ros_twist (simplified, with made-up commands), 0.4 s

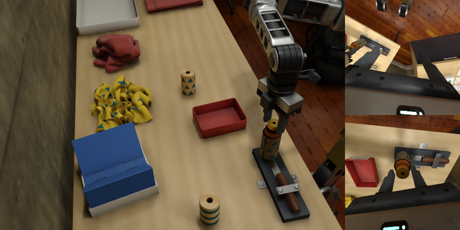R 428 -118 155, 0 0 -100, -1 100 0, 42. L 306 153 352, 0 0 -100, 0 100 0, 110. Base. Camera 917 348 846, -28 -65 -71, -88 46 -7

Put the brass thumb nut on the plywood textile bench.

right_twist: {linear: {x: 0.000, y: 0.000, z: 0.000}, angular: {x: 0.00, y: 0.00, z: -0.01}}
right_gripper: {position: 0.002}
left_twist: {linear: {x: 0.000, y: 0.000, z: 0.000}, angular: {x: 0.00, y: 0.00, z: 0.00}}
left_gripper: {position: 0.110}
cmd_vel: {linear: {x: 0.000, y: 0.000}, angular: {z: 0.000}}
